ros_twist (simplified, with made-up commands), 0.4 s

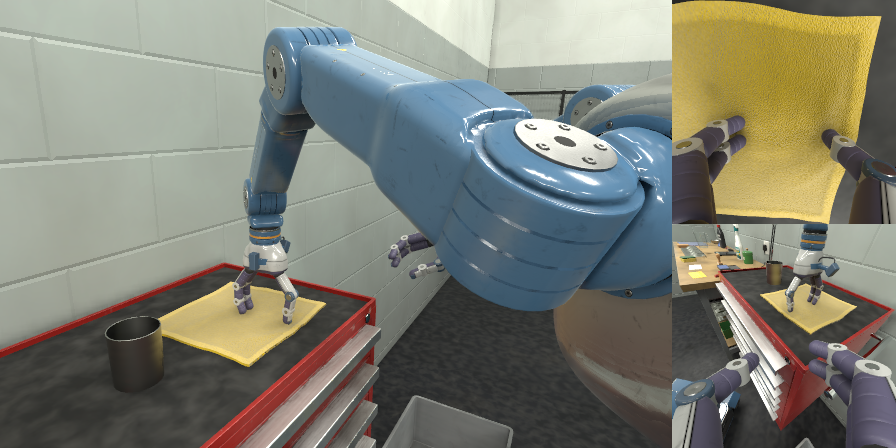R 623 50 97, -12 89 -44, 97 19 12, 54, tips 0 -36 145, 12 35 146, -12 35 146. L 641 343 19, 2 1 -100, -67 -74 -2, 84, tips 0 51 145, 12 -50 147, -12 -50 147. Camera -124 415 389, 93 -26 -24, -27 -96 1

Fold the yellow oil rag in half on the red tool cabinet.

right_twist: {linear: {x: 0.000, y: 0.000, z: 0.000}, angular: {x: 0.00, y: 0.00, z: 0.00}}
right_gripper: {position: 0.054}
right_thumb: {thumb_x: 0.000, thumb_y: 0.000, thumb_z: 0.000}
right_index: {index_x: 0.000, index_y: 0.000, index_z: 0.000}
right_middle: {middle_x: 0.000, middle_y: 0.000, middle_z: 0.000}
left_twist: {linear: {x: -0.038, y: -0.082, z: 0.001}, angular: {x: -0.01, y: -0.01, z: -0.08}}
left_gripper: {position: 0.085}
left_thumb: {thumb_x: 0.000, thumb_y: 0.002, thumb_z: 0.000}
left_index: {index_x: 0.000, index_y: 0.000, index_z: 0.000}
left_middle: {middle_x: 0.000, middle_y: 0.000, middle_z: 0.000}
